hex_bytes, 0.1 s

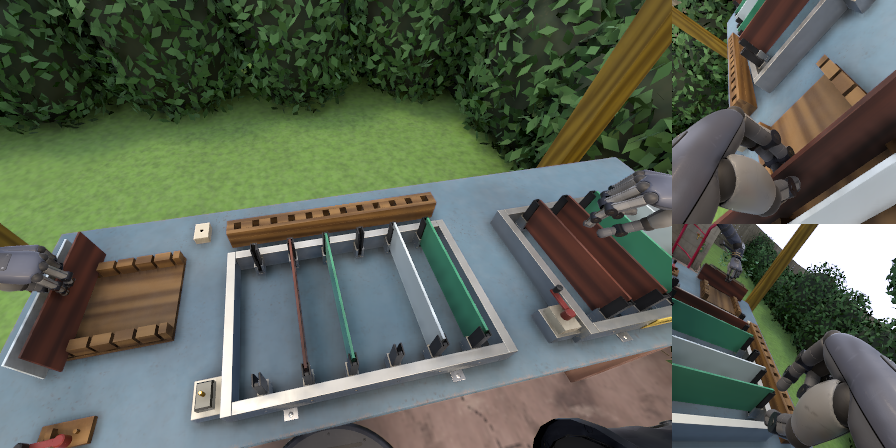R 450 384 321, -49 87 12, -84 -50 21, 10, tips 15 29 125, 15 65 125, 6 43 74, -10 41 66, -21 39 60. L -572 549 293, 7 98 18, -98 10 -17, 1, tips 15 -38 124, 24 -54 126, 6 -54 125, -10 -41 58, -21 -40 53. Base. Camera 660, 0 76 65, 100 0 0

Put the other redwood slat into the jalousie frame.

800800800800800800E478008008008008008008008008008008008008008008007FE7A4763800800800FFF800800800800800800800800800800800800800800800800800800
